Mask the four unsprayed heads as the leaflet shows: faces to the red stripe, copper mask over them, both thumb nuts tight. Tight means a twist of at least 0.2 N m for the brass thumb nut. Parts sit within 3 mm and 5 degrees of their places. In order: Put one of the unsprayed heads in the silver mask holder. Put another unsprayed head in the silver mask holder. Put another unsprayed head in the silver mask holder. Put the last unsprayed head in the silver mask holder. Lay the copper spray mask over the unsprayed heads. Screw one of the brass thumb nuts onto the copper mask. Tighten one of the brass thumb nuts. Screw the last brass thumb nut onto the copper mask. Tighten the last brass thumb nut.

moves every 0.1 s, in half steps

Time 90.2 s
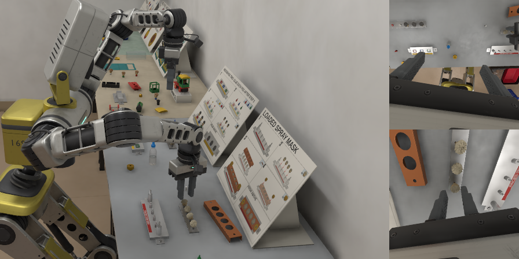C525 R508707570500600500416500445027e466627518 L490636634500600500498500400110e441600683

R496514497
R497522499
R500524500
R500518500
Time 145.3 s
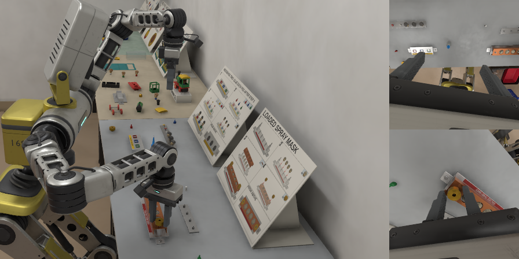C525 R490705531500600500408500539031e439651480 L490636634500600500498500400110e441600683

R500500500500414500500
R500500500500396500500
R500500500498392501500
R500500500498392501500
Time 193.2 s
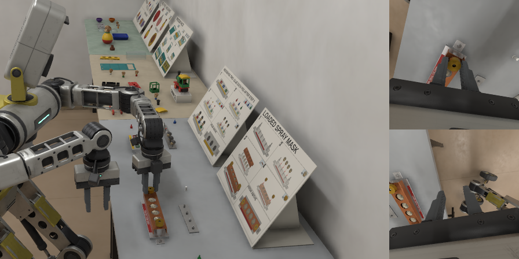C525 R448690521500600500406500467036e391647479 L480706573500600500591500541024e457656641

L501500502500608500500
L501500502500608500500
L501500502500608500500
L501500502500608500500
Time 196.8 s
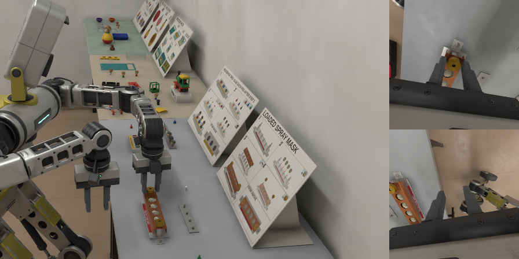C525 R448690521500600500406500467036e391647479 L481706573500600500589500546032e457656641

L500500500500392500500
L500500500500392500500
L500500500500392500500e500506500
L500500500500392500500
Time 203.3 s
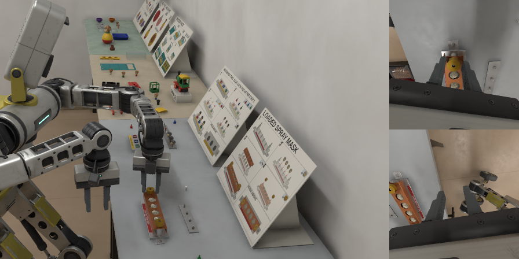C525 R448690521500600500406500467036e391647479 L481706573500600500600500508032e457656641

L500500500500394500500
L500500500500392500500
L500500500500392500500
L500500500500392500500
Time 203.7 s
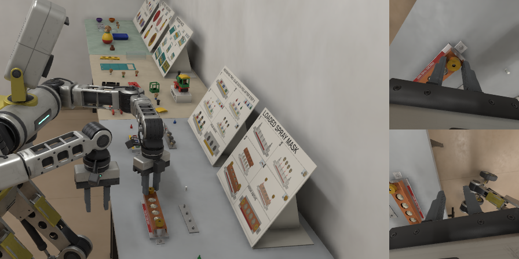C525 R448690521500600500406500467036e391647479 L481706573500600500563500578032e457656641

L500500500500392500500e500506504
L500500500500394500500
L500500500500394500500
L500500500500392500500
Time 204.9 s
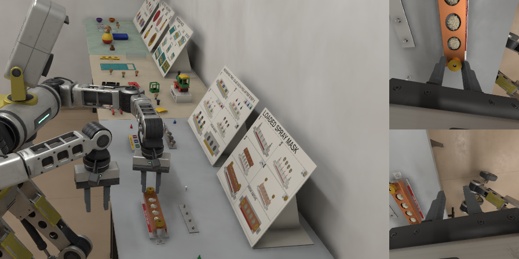C525 R448690521500600500406500467036e391647479 L481706573500600500400500502032e457656641

L500502500500568500500
L500500500500598500500
L500498500500606500500
L500500500500608500500
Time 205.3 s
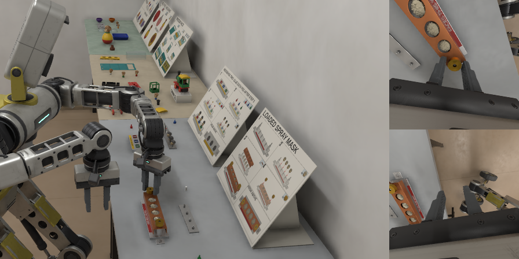C525 R448690521500600500406500467036e391647479 L481706573500600500421500561032e457656641

L500500500499608498500
L500500500499608498500
L500500500499608498500
L500500500500608500500
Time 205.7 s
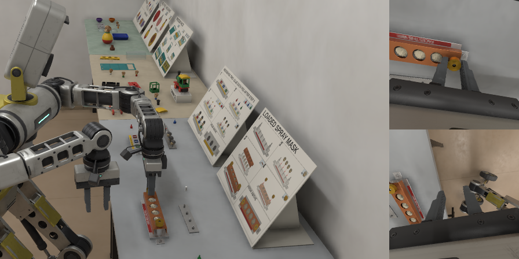C525 R448690521500600500406500467036e391647479 L481706573500600500492500600025e457656641

L500500500500608500500
L500500500500608500500
L500500500499608498500
L500500500499606498500
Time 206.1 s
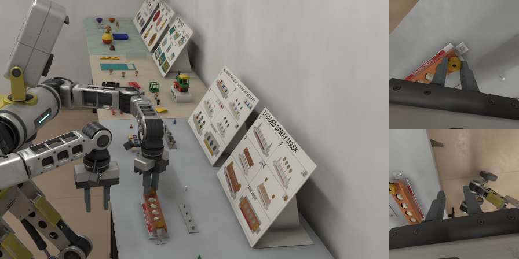C525 R448690521500600500406500467036e391647479 L481706573500600500568500574025e457657641

L501500502500606500500
L501500502500608500500
L501500502500608500500
L501500502500608500500
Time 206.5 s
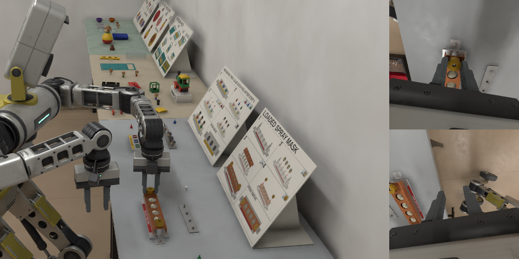C525 R448690521500600500406500467036e391647479 L480706573500600500600500501025e457657641

L501500502499608498500
L501500502499608498500
L503500501499606498500
L503500501501606497500
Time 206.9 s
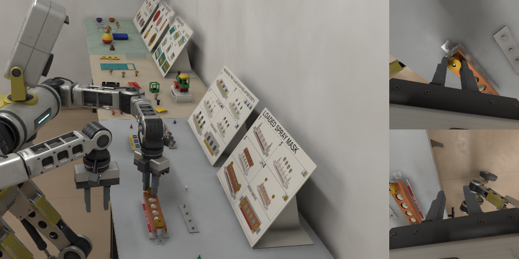C525 R448690521500600500406500467036e391647479 L480706573499600499569500427025e457657641

L503500501501608497500
L503500501499608498500
L503500501500608500500
L503500501499608498500
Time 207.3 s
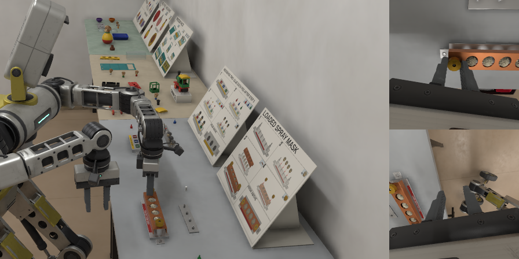C525 R448690521500600500406500467036e391647479 L480706573499600500493500400025e457657641

L503500501499606498500
L503500501499606498500
L502500499500608500500
L502500499500584500500
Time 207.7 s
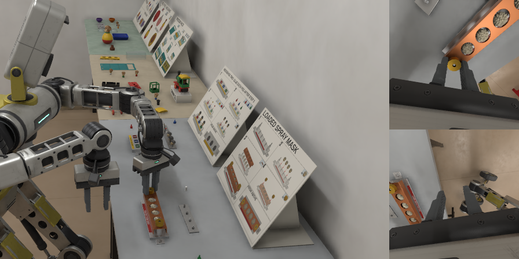C525 R448690521500600500406500467036e391647479 L480706573500600500422500437025e457657641

L502500499499540498500
hold
hold
L502500499500500500510
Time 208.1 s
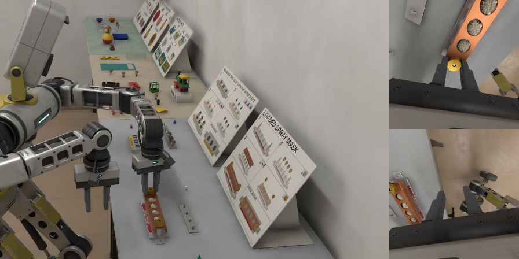C525 R448690521500600500406500467036e391647479 L480706573500600500412500452025e457657641

L502500499500500500506
hold
hold
L500500500500492500500
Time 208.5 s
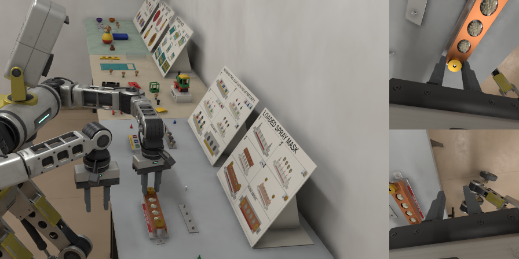C525 R448690521500600500406500467036e391647479 L481706573500600500412500452031e457657641

L500500500500454500500
L500500500500414500500
L500500500500398500500
L500500500500394500500
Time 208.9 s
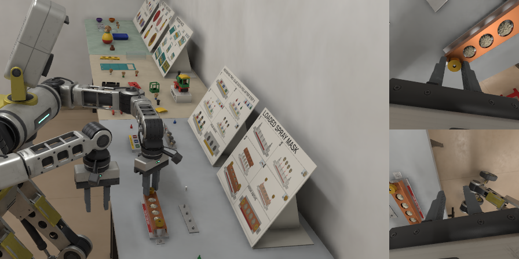C525 R448690521500600500406500467036e391647479 L481706573500600500450500414031e457657641

L500500500500394500500
L500500500500394500500
L500500500500394500500
L500500500500394500500
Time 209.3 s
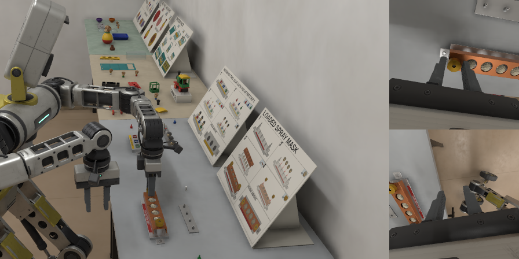C525 R448690521500600500406500467036e391647479 L481706573500600500528500404031e457657641

L500500500498392501500
L500500500498392501500
L500500500501394502500
L500500500501394502500
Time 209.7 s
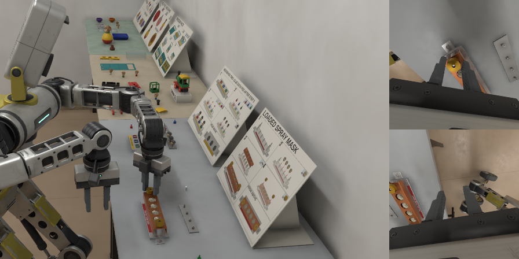C525 R448690521500600500406500467036e391647479 L481706573500600500589500455031e457657641

L500500500500394500500
L500500500500394500500
L500500500500394500500
L500500500500394500500
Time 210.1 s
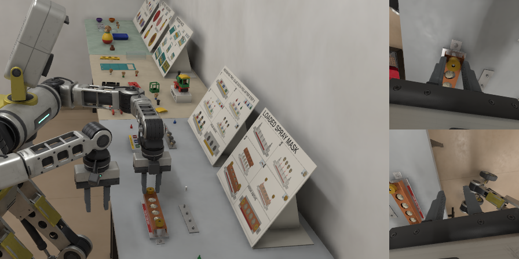C525 R448690521500600500406500467036e391647479 L481706573500600500594500534031e457656641

L500500500500394500500e500506500
L500500500500394500500
L500500500500394500500
L500498500500394500500
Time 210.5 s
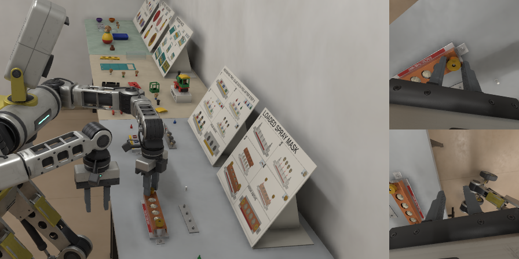C525 R448690521500600500406500467036e391647479 L481706573500600500540500592031e457657641

L500500500500394500500
L500500500500400500500
L500502500500438500500
L500502500500486500469
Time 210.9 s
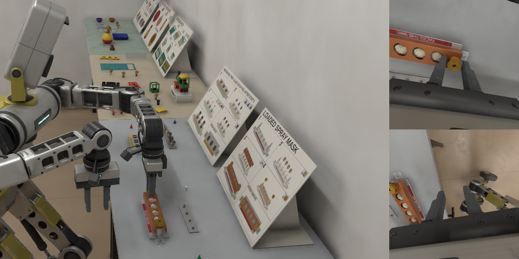C525 R448690521500600500406500467036e391647479 L481706573501600500475500597031e457656641

L500502500500544500500
L498500501500588500500
L498500501500604500500
L498500501500608500500
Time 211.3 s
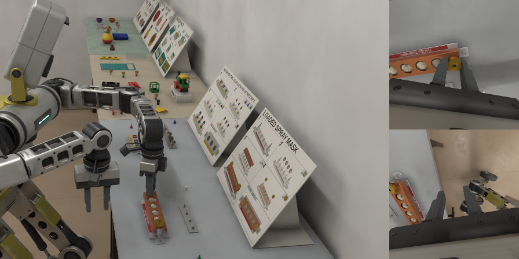C525 R448690521500600500406500467036e391647479 L481706573500600500527500596024e457657641

L498500501500608500500
L498500501500608500500
L499500503500608500500
L499500503500608500500
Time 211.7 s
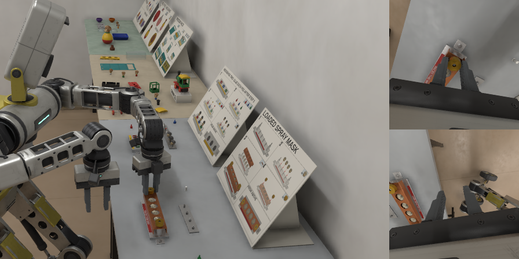C525 R448690521500600500406500467036e391647479 L481706573500600499584500554025e457657641

L501500502500608500500
L501500502500608500500
L502500504500608500500
L502500504499608498500
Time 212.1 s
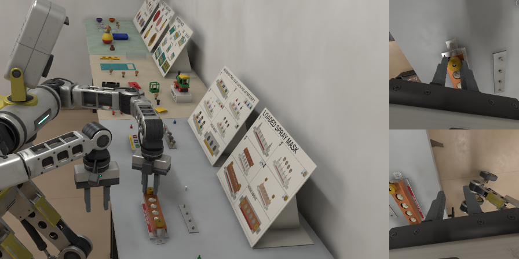C525 R448690521500600500406500467036e391647479 L480706572499600500594500465025e457657641

L502500504499608498500
L504500503501600497500
L504498503501562497500
hold
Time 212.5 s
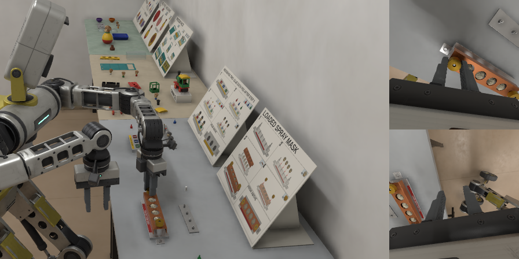C525 R448690521500600500406500467036e391647479 L480706573500600500552500414025e457657641

L504498503500504500500
hold
hold
L504498503501530497500
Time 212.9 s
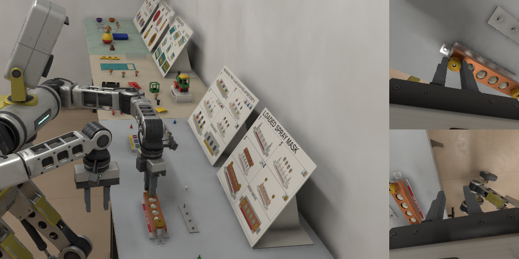C525 R448690521500600500406500467036e391647479 L480706573499600500550500413025e457657641

L504498503501556497500
L504498503499540498500
hold
hold
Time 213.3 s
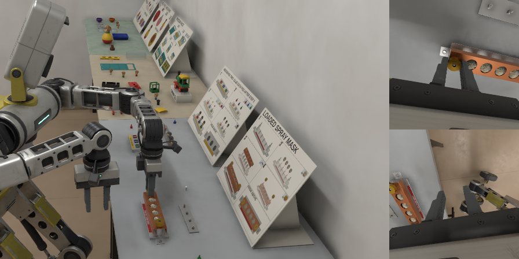C525 R448690521500600500406500467036e391647479 L480706573500600500525500403025e457658641

L504498503502522499500
L504498503501540497500
L504498503499528498500
L503498501500510500500
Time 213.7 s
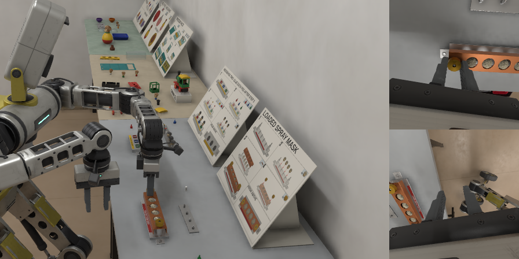C525 R448690521500600500406500467036e391647479 L480706573500600500507500400025e457657641

hold
hold
L501498502501528497500
L501498502501550497500
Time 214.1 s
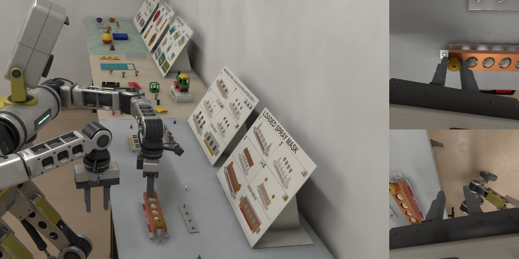C525 R448690521500600500406500467036e391647479 L480706573500600500498500400025e457657641

L501498502500536500500
hold
hold
L501500502500500500510
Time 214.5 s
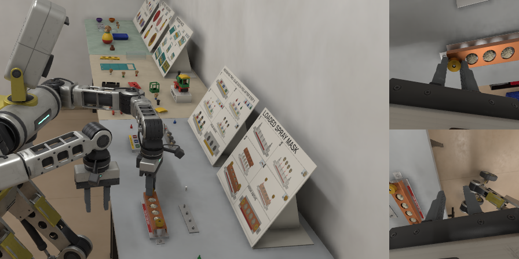C525 R448690521500600500406500467036e391647479 L481706573500600500483500402025e457657641

L501500502500494500506
L500500500500456500500
L500500500500414500500
L500500500500398500500
